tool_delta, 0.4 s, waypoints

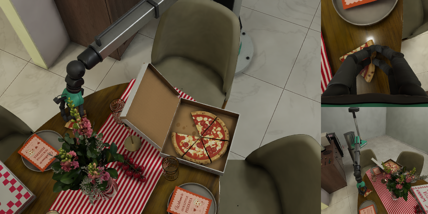R -452 1399 708, -28 87 -40, -74 7 67, 0, tips 18 -3 147, 18 7 148, -18 0 144, -18 -17 145. Camera 1425, -4 88 47, 100 5 0

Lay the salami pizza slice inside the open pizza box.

R550492410500500500500t500526484i500462474m500472480r500532483
